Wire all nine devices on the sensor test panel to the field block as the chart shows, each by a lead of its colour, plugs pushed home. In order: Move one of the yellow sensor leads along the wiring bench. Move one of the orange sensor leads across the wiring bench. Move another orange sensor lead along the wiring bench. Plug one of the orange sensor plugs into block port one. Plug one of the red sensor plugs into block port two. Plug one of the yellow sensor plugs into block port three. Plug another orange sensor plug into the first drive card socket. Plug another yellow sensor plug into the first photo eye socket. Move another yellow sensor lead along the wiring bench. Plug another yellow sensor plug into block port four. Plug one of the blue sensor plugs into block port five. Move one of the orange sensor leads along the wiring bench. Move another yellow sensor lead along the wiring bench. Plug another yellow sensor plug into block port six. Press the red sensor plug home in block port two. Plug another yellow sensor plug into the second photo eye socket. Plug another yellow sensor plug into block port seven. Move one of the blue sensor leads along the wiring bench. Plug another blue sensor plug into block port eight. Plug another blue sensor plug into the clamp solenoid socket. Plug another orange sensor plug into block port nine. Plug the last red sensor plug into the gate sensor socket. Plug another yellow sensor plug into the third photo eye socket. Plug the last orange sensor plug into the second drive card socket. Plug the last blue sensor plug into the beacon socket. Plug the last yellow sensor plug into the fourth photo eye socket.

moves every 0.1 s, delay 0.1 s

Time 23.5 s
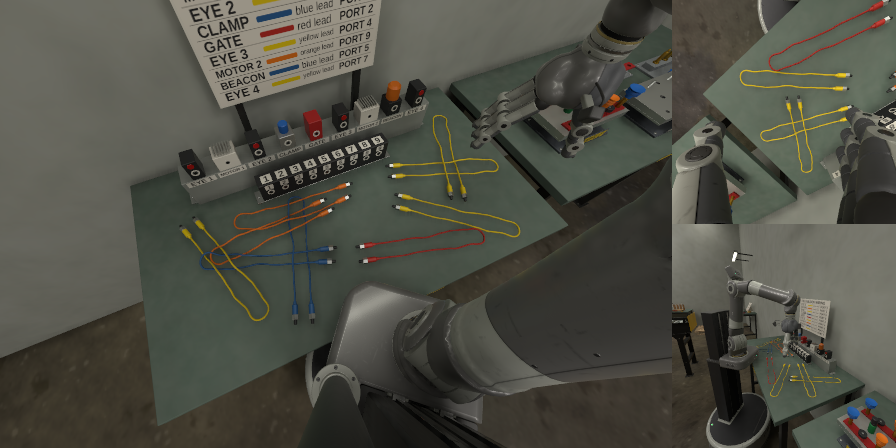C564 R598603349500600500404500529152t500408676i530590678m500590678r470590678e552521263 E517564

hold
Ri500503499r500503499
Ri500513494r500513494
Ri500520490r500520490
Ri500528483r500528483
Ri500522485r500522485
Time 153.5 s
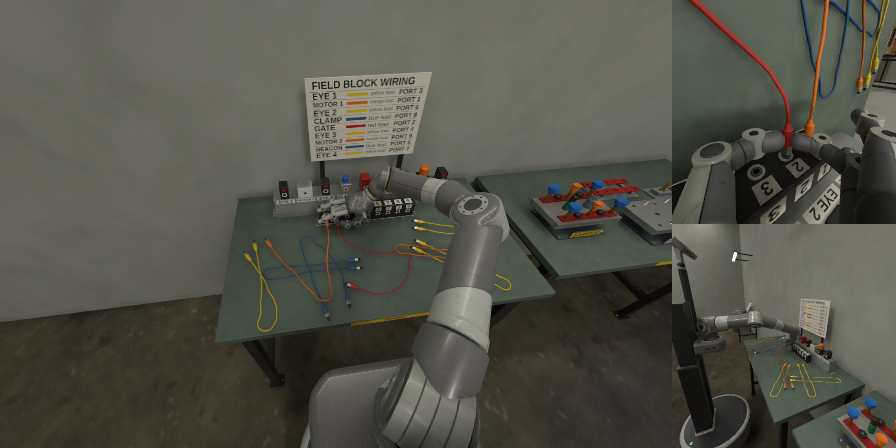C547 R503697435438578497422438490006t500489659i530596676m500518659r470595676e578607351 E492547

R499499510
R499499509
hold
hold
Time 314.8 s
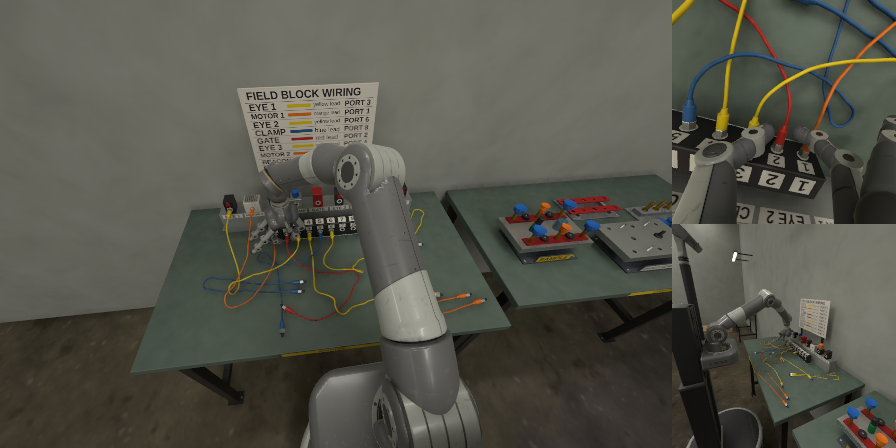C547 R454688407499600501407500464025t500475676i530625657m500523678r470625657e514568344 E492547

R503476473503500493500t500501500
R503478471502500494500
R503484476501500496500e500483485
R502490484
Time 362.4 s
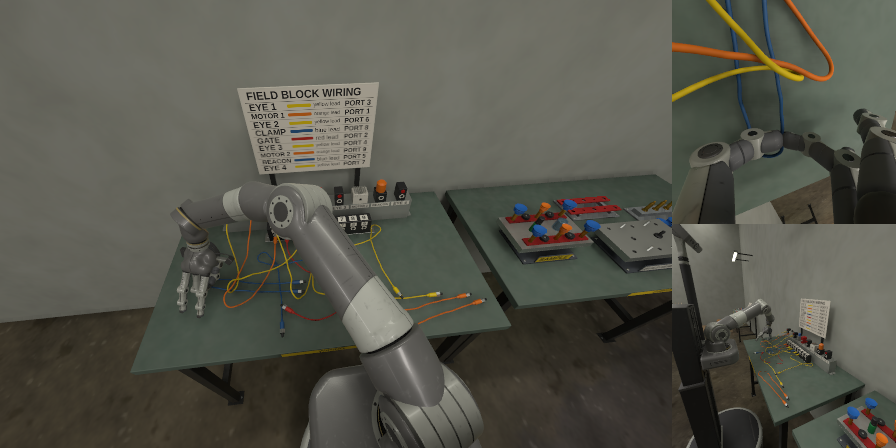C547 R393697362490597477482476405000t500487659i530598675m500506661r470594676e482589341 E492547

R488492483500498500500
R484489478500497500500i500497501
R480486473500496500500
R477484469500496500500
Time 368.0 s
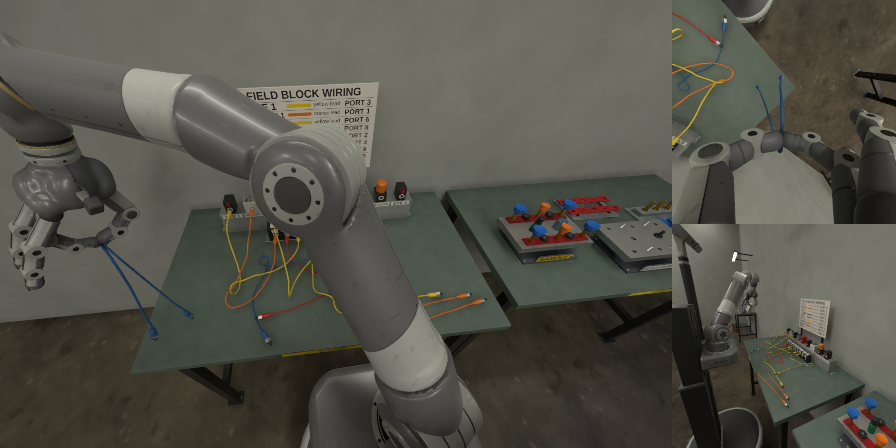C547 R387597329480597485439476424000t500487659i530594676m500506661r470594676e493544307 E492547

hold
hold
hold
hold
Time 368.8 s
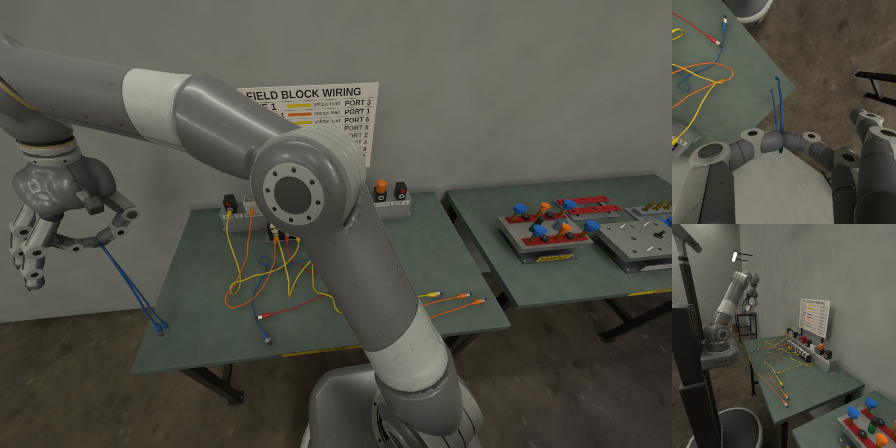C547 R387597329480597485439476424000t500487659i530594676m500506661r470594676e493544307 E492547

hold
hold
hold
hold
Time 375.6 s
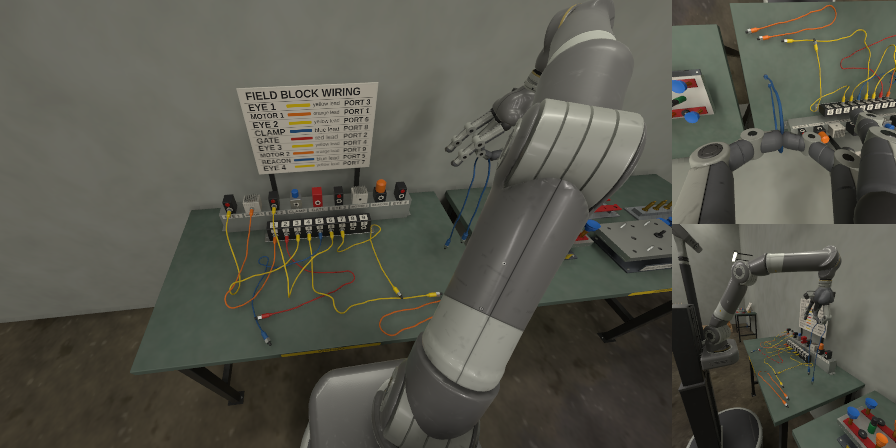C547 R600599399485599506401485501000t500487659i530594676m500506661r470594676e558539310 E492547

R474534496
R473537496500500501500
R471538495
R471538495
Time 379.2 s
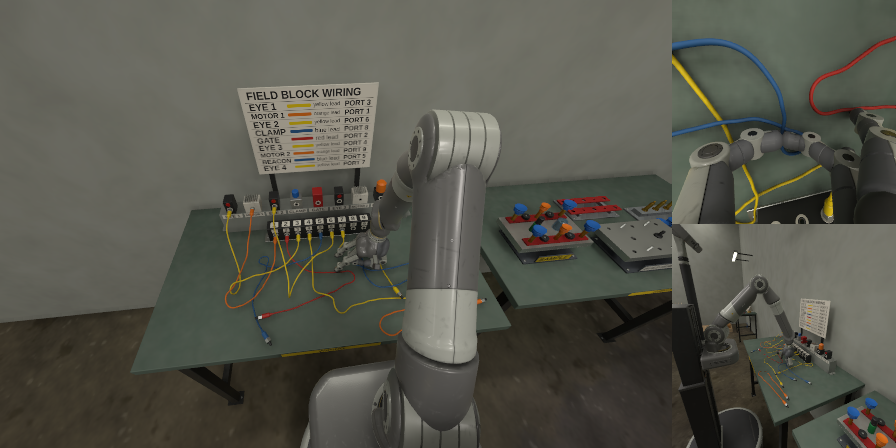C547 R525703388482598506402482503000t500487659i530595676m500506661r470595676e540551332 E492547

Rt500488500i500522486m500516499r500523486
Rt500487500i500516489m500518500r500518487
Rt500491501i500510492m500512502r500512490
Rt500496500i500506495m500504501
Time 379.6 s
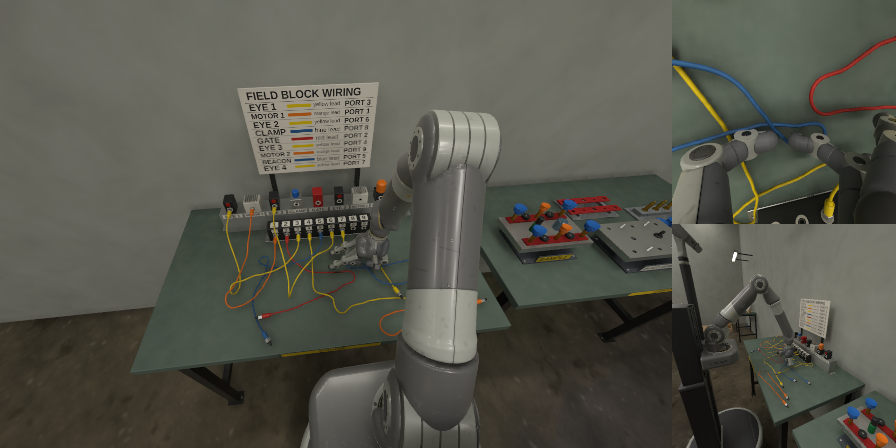C547 R525703388482598506402482503021t500477658i530620661m500521660r470620661e540551332 E492547

Rt500499500r500503497
R500498500
R500492500i500501499
R502483500500502499500
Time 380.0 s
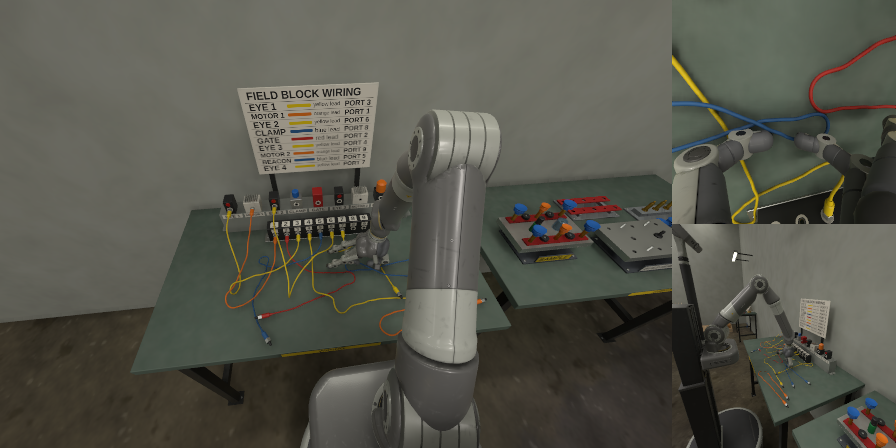C547 R525703388482598506402482503025t500475658i530624657m500523660r470624657e540551332 E492547

R508472499500504499500
R515463498500507500500
R524459498500512500500
R531461498499515499500
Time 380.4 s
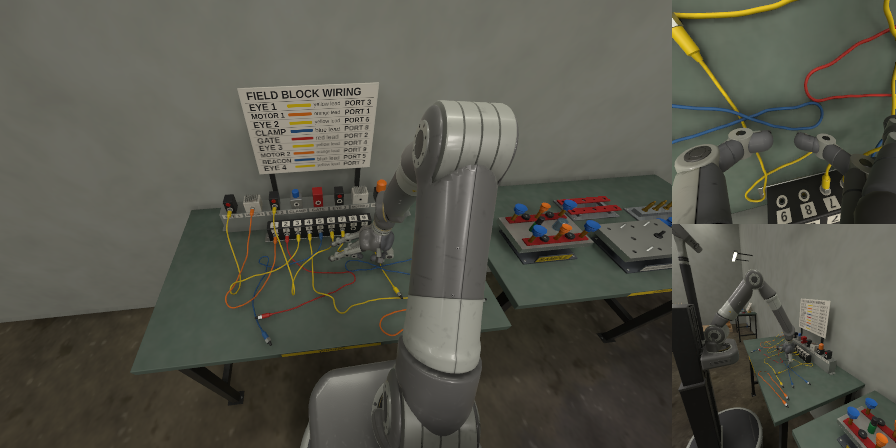C547 R530689387484598508402483511025t500475658i530625657m500523660r470624657e539541320 E492547

R536468497499518499500
R543478497499521499500
R550489496499524499500
R552498497499525498500
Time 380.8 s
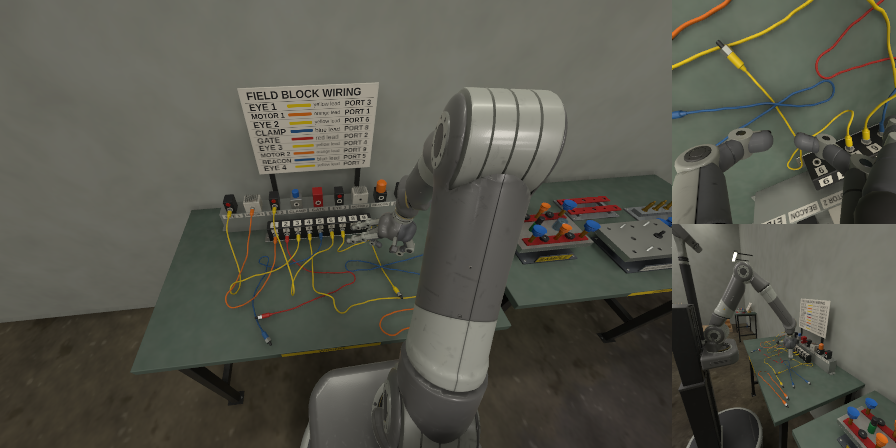C547 R548676386488599512410484540025t500475658i530625657m500523660r470624657e541537311 E492547

R552505496499525498500
R550511496499524499500e506507511
R546518496499522499500
R537521497499518498500
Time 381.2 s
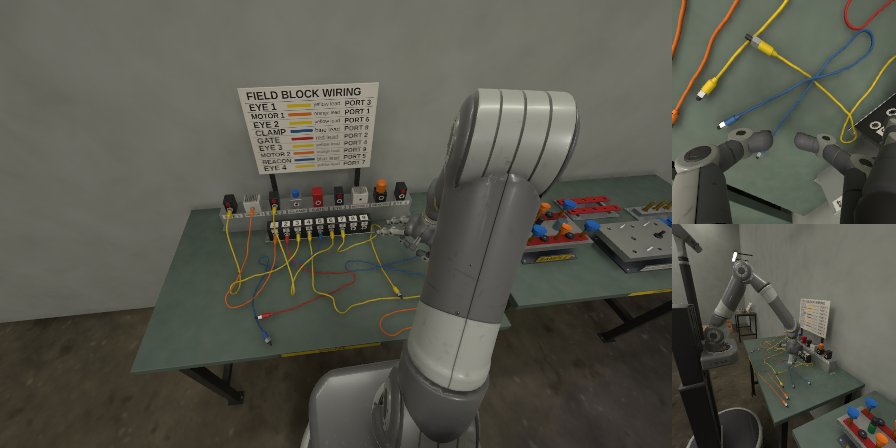C547 R571680384494599514431486572025t500475658i530625657m500523660r470624657e545540316 E492547

R526517498499513499500
R516510499500508499500
R507504499
R501501499
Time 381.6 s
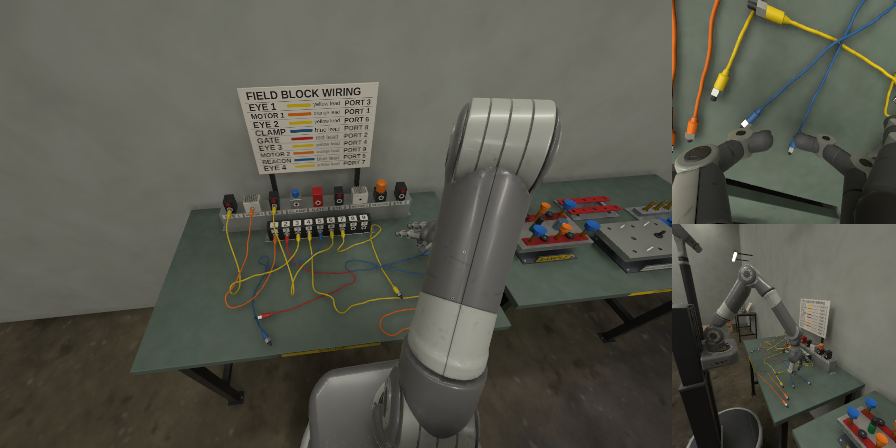C547 R581686383497599513445488582025t500475658i530625657m500523660r470624657e547543320 E492547

hold
hold
R501502499500504500500
R502505497500509500500
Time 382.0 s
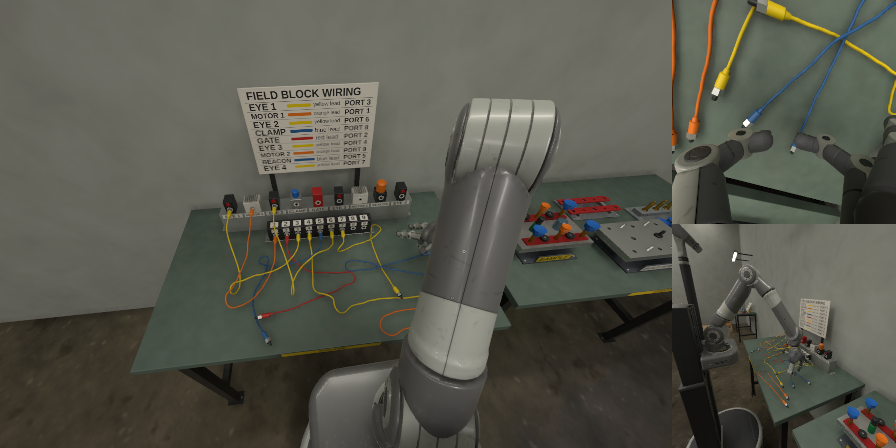C547 R581686383498599513445488583025t500475658i530625657m500523660r470624657e547543320 E492547

R504509495500515500500
R506512493500521500500
R508514491500524500500
R508515491500525500500
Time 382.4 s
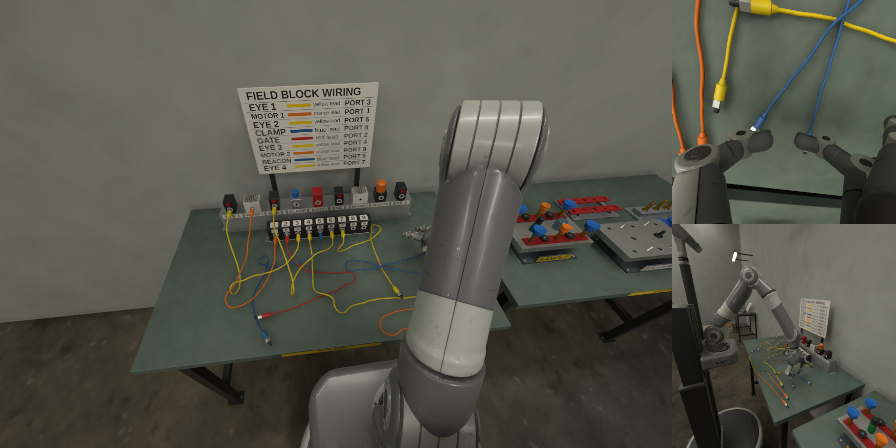C547 R583691380501599513470488595025t500475658i530625657m500523660r470624657e545545323 E492547

R508515491500525500500
R507515491500523500500
R506515493500519500500
R504515495500514499500
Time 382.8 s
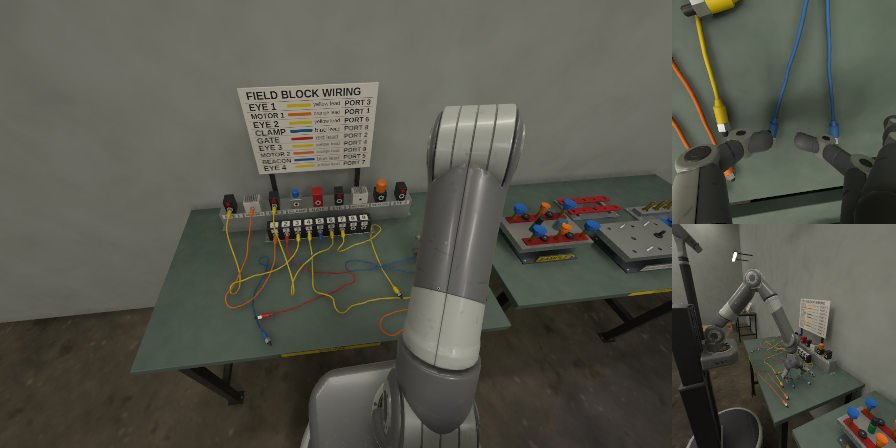C547 R587698376506599512507488599025t500475658i530625657m500523660r470624657e544549328 E492547

R502514497500507499500
R501512499
R501508499
R499504500t500504500m500495500
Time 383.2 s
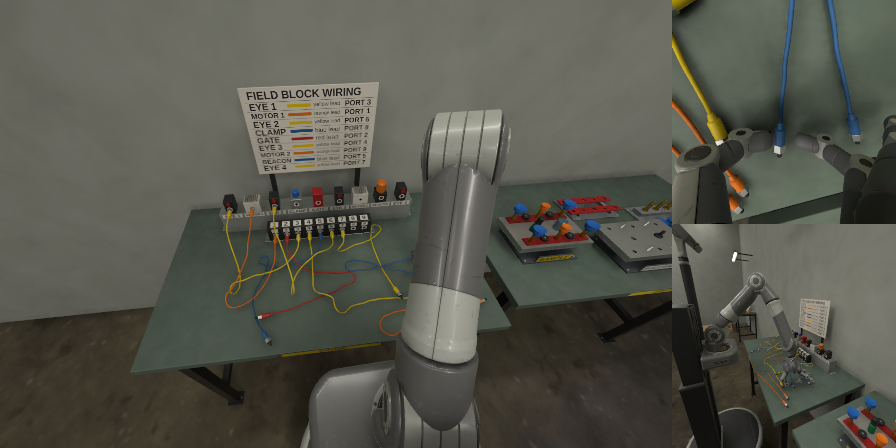C547 R588704375507599511516488598025t500475658i530625657m500523660r470624657e545551332 E492547

R499501500t500505501
Rt500504501m500495500
Rt500503501m500495500
Rt500503501m500495500
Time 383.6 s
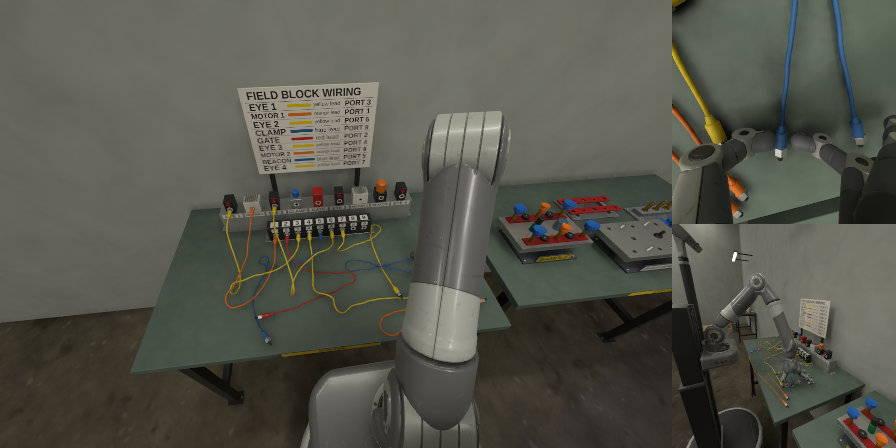C547 R588704375507599511516488598015t500479657i530625657m500518660r470624657e545552332 E492547

Rm500495500
Rt500503500m500495500
Rt500501499i500499501m500496498r500500501
Rt500506496i500495504m500488492r500496503
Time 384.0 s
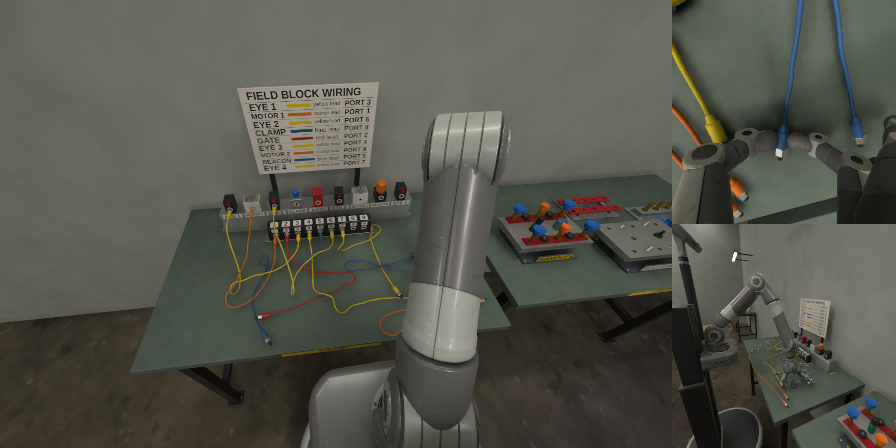C547 R588704375508599511516488598009t500481658i530625657m500514661r470624657e545551332 E492547

Rt500511493i500493506m500480486r500493506
R500501500t500513493i500492506m500479486r500493506
Rt500513493i500492506m500479488r500492506
Ri500492506r500492506
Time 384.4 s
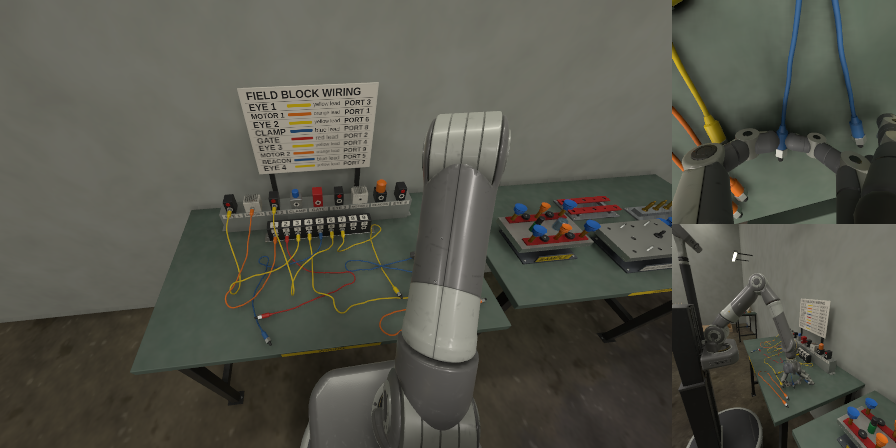C547 R588704375508599511516488598006t500482657i530617663m500512658r470618662e545552332 E492547

Ri500492505r500492506
Rt500513493i500492505r500492505
R500500500i500492505r500492505
R500495500i500492505r500492505
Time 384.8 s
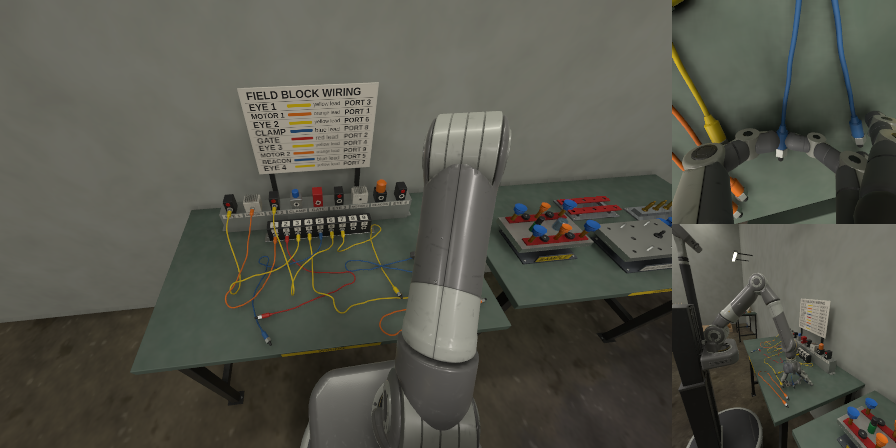C547 R588704375508599511516488598005t500483657i530607669m500511659r470608669e545551332 E492547

R499488500i500492504r500492505
R492477499501497500500i500491504r500492504
R482469498502493500500
R471464496503489500500
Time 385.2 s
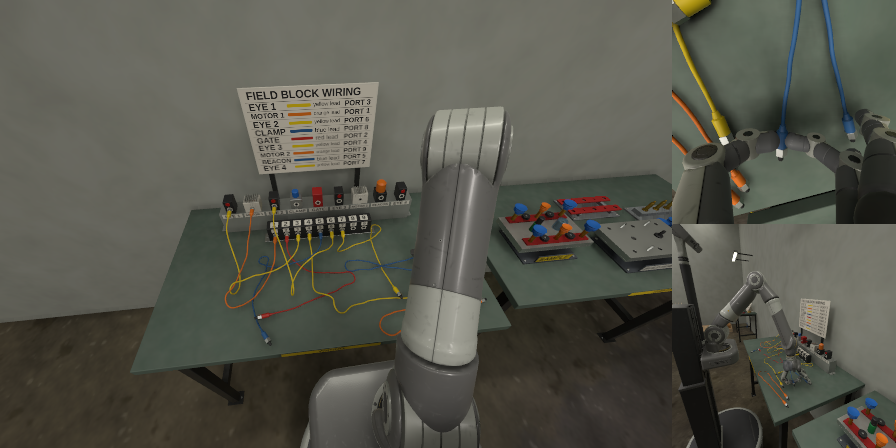C547 R585697375507599513512487598005t500483657i530597675m500511660r470598675e541545324 E492547

R460462495503485500500i500498501r500497501
R455462495504482500500
R453463495504482501500
R452462494504482501500
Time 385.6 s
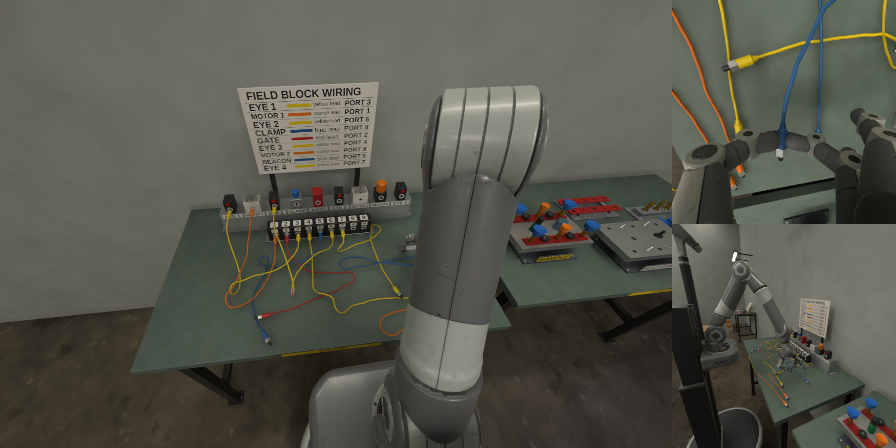C547 R568680373504598520489480597005t500483657i530595676m500511660r470595676e535533304 E492547

R452462494504481501500
R452462495504481502500
R453464496503481503500
R457474501504479503500
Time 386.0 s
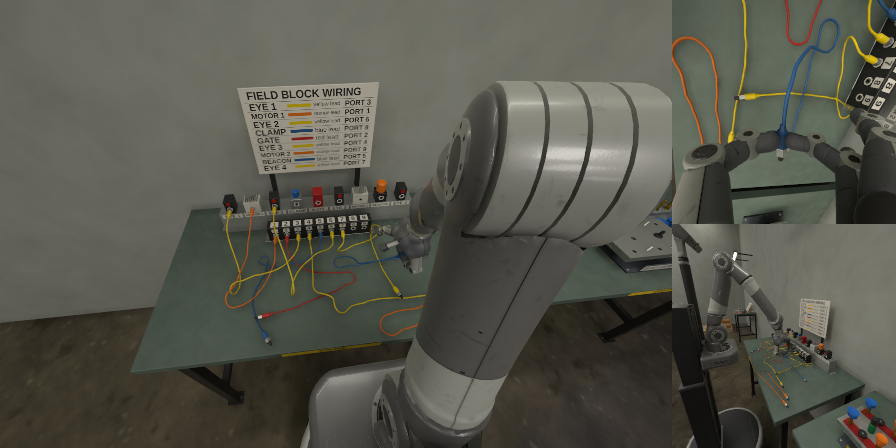C547 R546663371495596527462473589005t500483657i530594676m500511660r470595676e534526281 E492547

R462485508504477504500
R474500514504478504500
R486513519504480504500
R490518520503480504500
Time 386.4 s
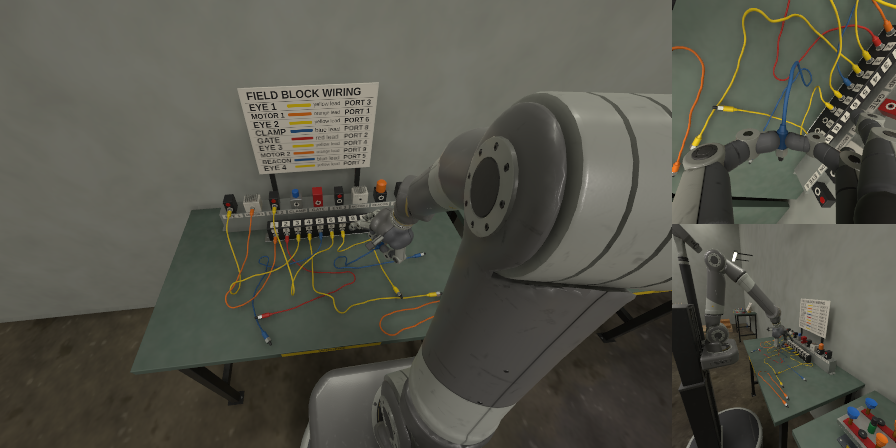C547 R531659375482594529437466569005t500483657i530594676m500511660r470595676e533527285 E492547

R490520522503480505500e506511542
R491524524504478506500e511515548
R492527526504476507500
R491529529503475507500
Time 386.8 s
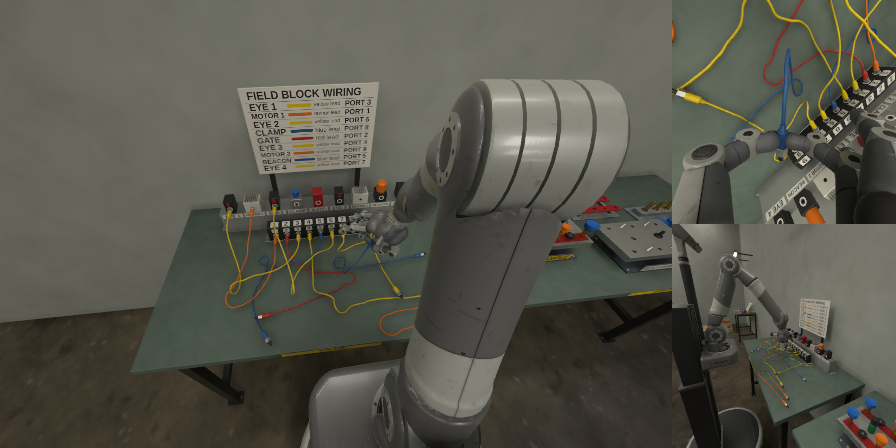C547 R527668385466591525420458544005t500483657i530594676m500511660r470595676e537534306 E492547

R490531530502474507500
R489533531502472508500
R490533533502474508500
R491533533501478508500
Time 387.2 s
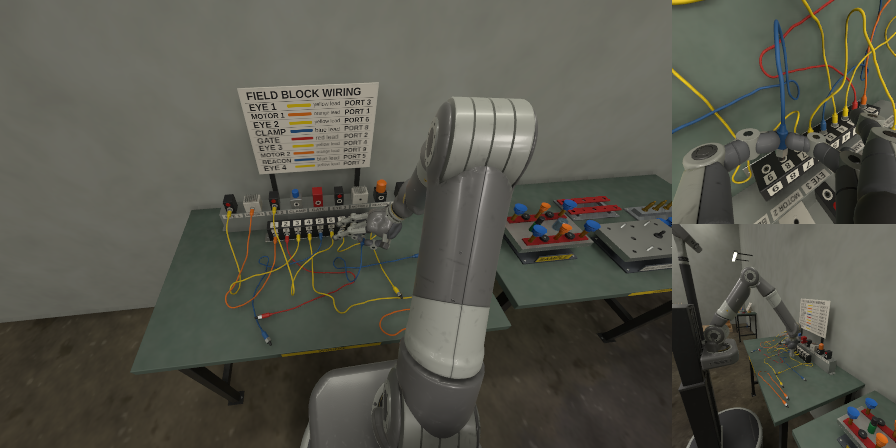C547 R521682397449586509414449507005t500483657i530594676m500511660r470595676e545550330 E492547

R493530530500486508500
R496525527500494507500
R497518520501499504500
R498511513501501503500
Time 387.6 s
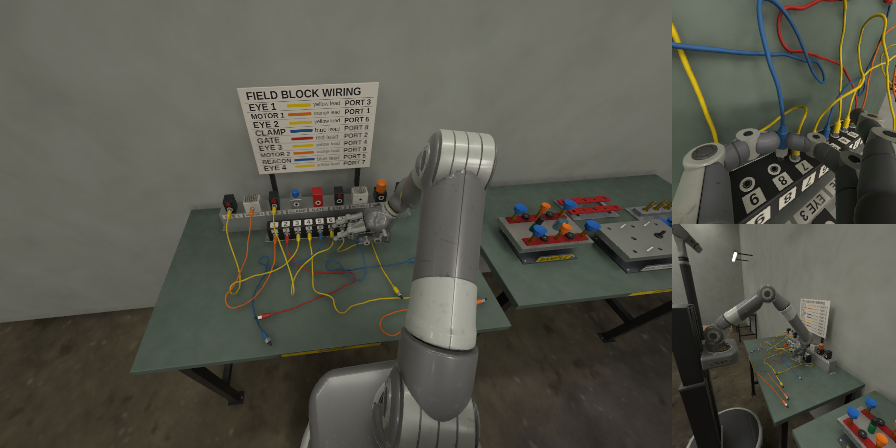C547 R519693409440580498420440491005t500483657i530594676m500511660r470595676e550565343 E492547

R499506507
hold
hold
hold
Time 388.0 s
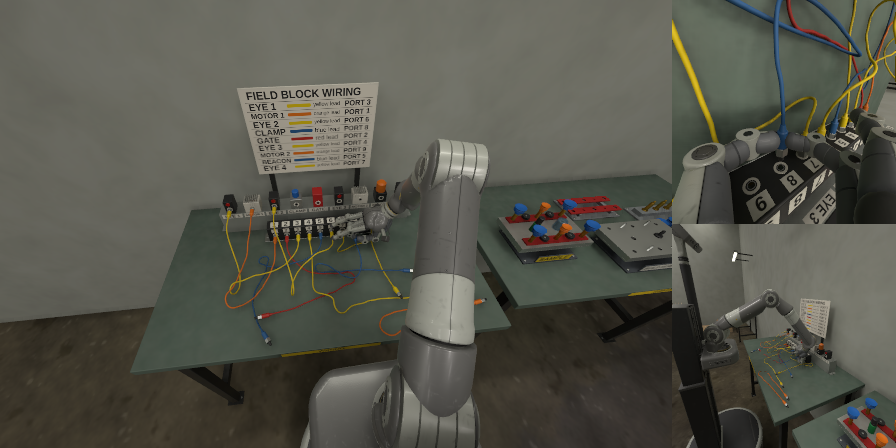C547 R518696413438579499422438492005t500483657i530594676m500511660r470595676e551570346 E492547

hold
hold
R500499502499499500500
R501498504498499500500
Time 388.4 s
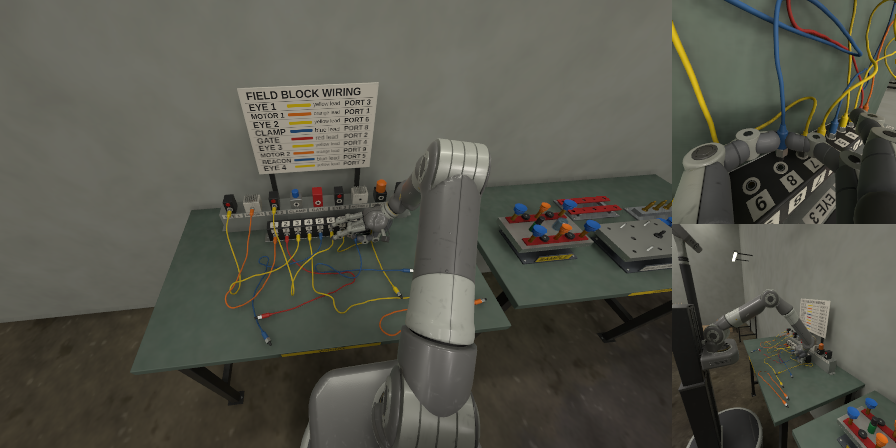C547 R518696413438579498422438491005t500483657i530594676m500511660r470595676e551570346 E492547

R501498506497498499500
R500498507497498499500
R498500507498499500500
R498501506
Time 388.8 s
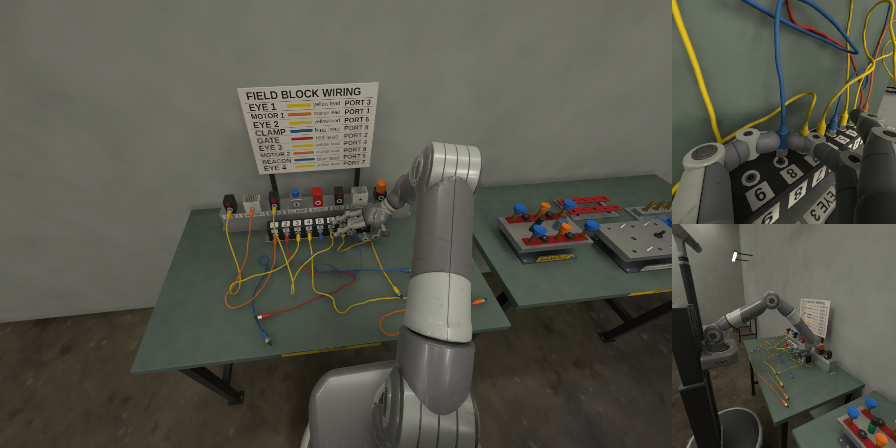C547 R518695416439579494421439492005t500483657i530594676m500511660r470595676e550573348 E492547

R499501506
R499501506
R499500508
R499499510
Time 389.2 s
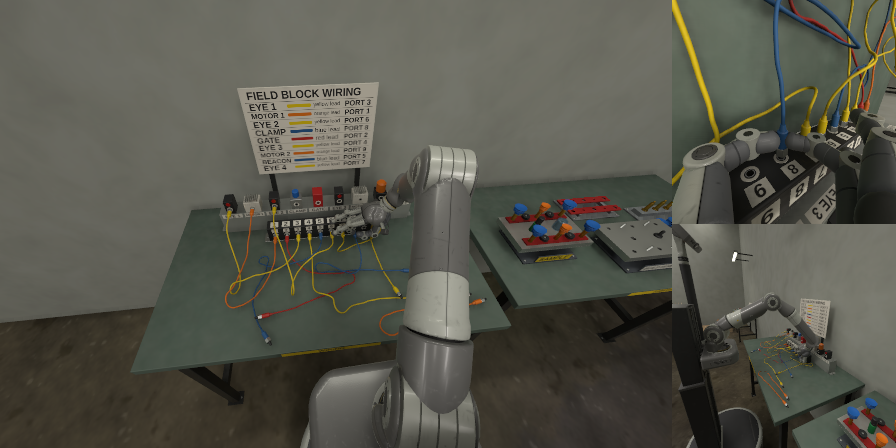C547 R518696418439579494422438492005t500483657i530594676m500511660r470595676e550576350 E492547

R499499510
R499499509
R499499507
hold
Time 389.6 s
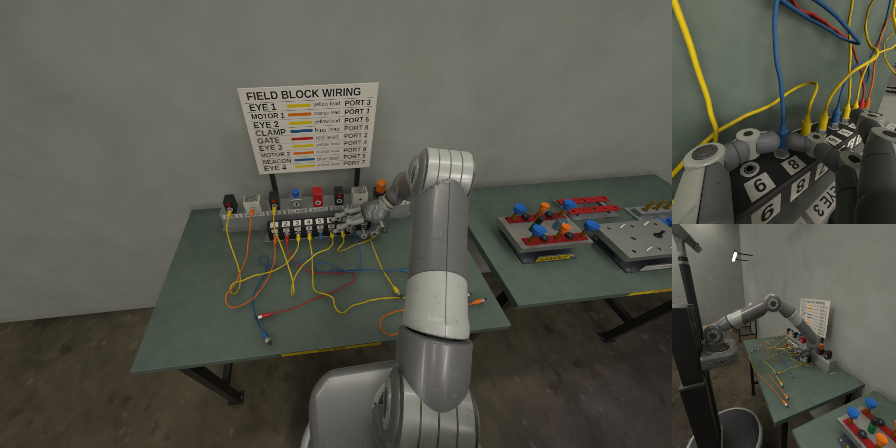C547 R518696420439579493422438492005t500483657i530594676m500511660r470595676e549577351 E492547

hold
R500499503
R500499500t500510494m500484490
Rt500503498m500494497
R500499500t500499500m500501500
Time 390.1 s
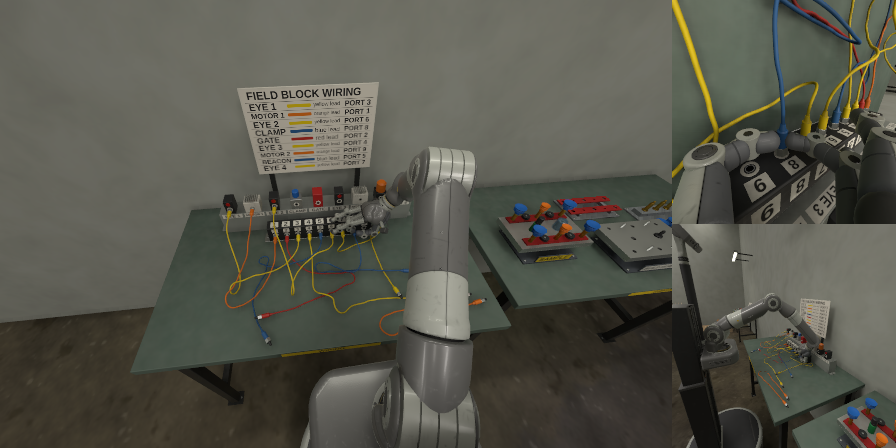C547 R518696419439579494422438492005t500483657i530594676m500511660r470595676e550576350 E492547

Rt500498500m500502500
Rt500497500m500503500
Rt500496500m500504500
Rt500491500i500514493m500510500r500514493
Rt500494500i500520489m500508500r500520489
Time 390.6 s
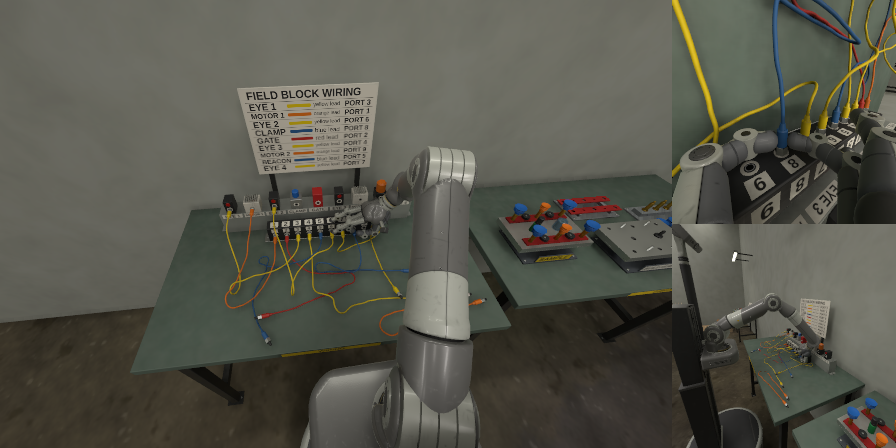C547 R518696419439579494422438492013t500479657i530595676m500516660r470595676e550576350 E492547

Rt500498500r500522486
Ri500515490r500516489
Ri500511491r500511491
Ri500509493r500506495
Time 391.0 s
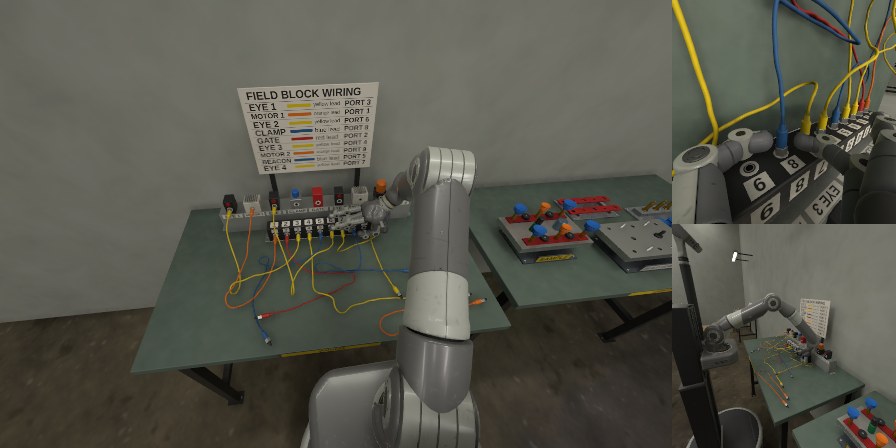C547 R518696419439579494422438492024t500475657i530617663m500522660r470620661e550576350 E492547

Rr500502498
R502498498i500503498
R504495495i500501499r500505496e497494497
R507489489500500498500e496485492
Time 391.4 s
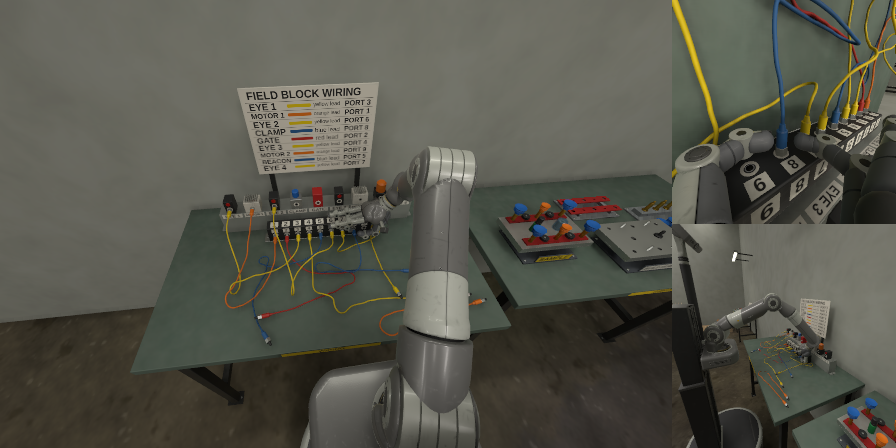C547 R518695419439579494422438492024t500475657i530624657m500523660r470621661e550576349 E492547

R508483483500500496500e496476486
R508476477500502493500i500503497r500501499
R509473473500505491500
R515472473500514489500
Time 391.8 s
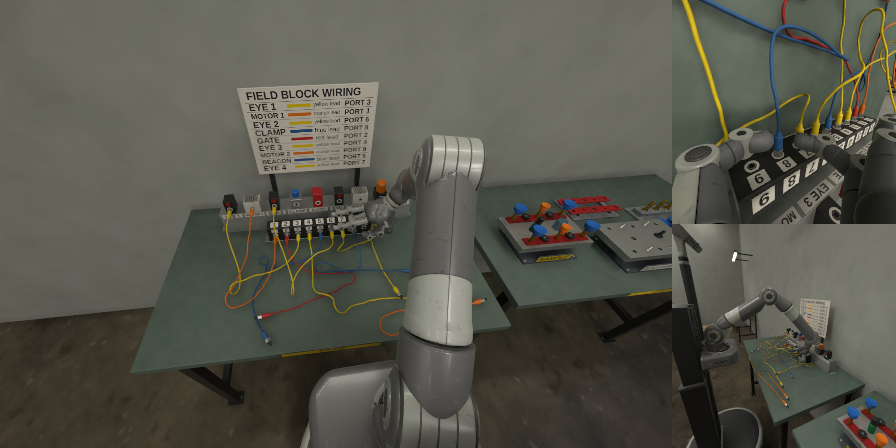C547 R522687410445583496417445494024t500475657i530622660m500523660r470625657e546560339 E492547

R522475474500525488500
R530481476499534489500
R534487477498540490500
R535493479496542490500
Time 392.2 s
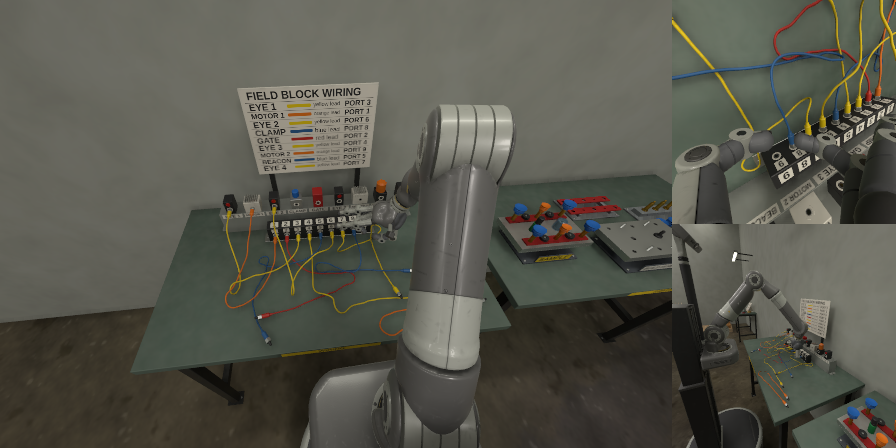C547 R531678401460591513413458525024t500475657i530622659m500523660r470625657e540545325 E492547

R534498479495541491500e476485476
R533502480493540491500
R533506481492539492500
R533513482492539493500
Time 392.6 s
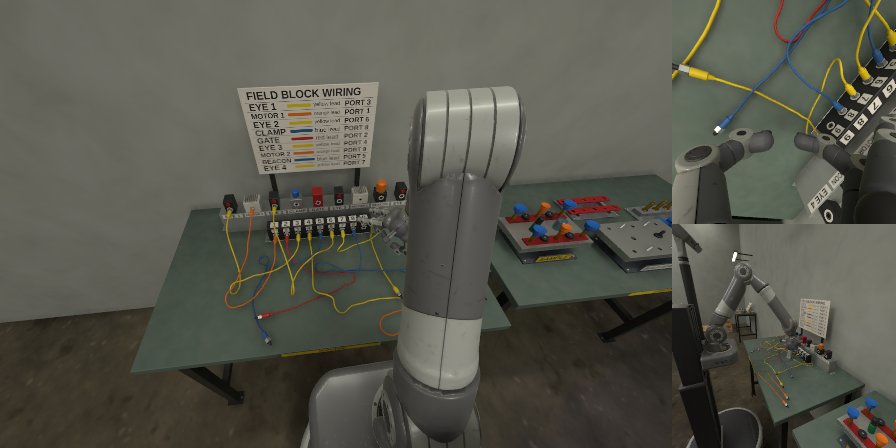C547 R549677390488596523448474581024t500475657i530622659m500523660r470625657e529537313 E492547

R533521482491538495500
R527521485492531496500
R518516490494521497500
R509509495497511498500
